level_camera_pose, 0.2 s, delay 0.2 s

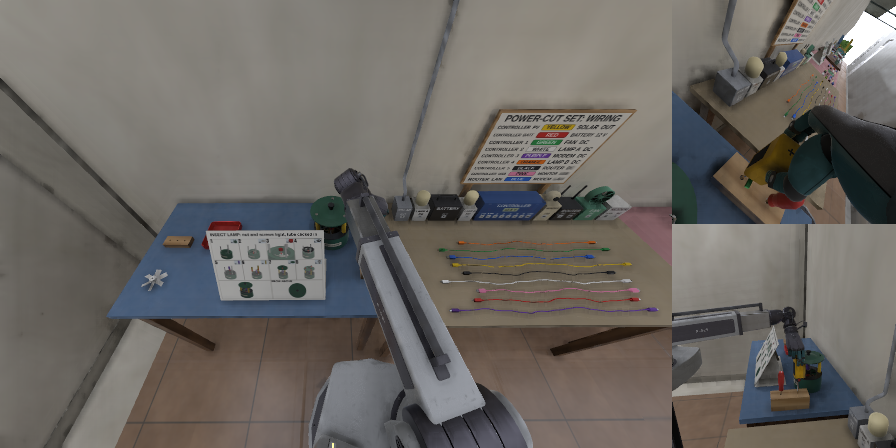R 143 646 576, -1 100 3, 99 1 15, 36, tips 16 19 122, 24 70 123, 5 70 122, -8 28 64, -17 31 57. Base. Camera 893, 0 77 64, 100 0 0
R536661394499600503599501515036t500500500i500500500m500500500r500500500l500500500 B500500500

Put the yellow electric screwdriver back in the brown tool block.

R536672394499600503599501515021t504542482i497477493m500479491r500500498l501500501
